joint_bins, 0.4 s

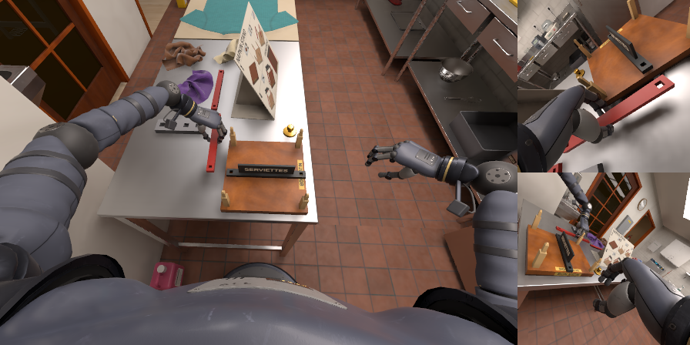R joints -7 36 18 110 88 -72 -55, 449 -298 173, 25 33 -91, 55 73 42, 34, tips 15 22 125, 24 71 126, 6 72 125, -10 40 66, -21 39 60. L joints 62 33 -79 50 115 -62 -84, 603 215 55, -1 -1 -100, -9 100 -1, 21, tips 15 -26 125, 24 -63 125, 6 -62 125, -10 -43 56, -22 -42 51. Torso joints 801. Base. Head 5 60. Camera 116 6 675, 50 4 -87, 9 -100 0

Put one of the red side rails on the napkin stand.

128 128 128 128 128 128 128 91 128 128 128 128 128 128 128 128 128 128 128 128 128 128 128 129 130 128 132 127 128 131 17 128 128 128 128 128 128 128 128 128 128 128 128 128 128 128 128 128 128 128 128 128
